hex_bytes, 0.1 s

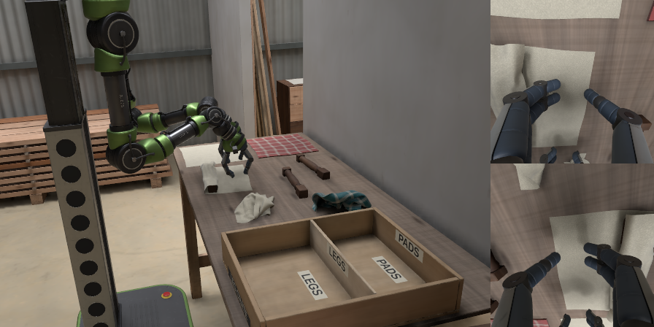R -52 626 1595, 8 100 1, -99 9 -14, 35, tips 0 -27 145, 12 25 146, -12 26 146. L -74 627 1758, 9 100 1, 99 -10 14, 35, tips 0 26 145, 12 -26 147, -12 -25 146. Base. Camera 685, -2 35 94, 100 4 0

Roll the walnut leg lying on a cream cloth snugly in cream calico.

8057E38137D87F4801B8380080080080080080080080080080A81281481880B7FCB89800800800800800800800800800800800800
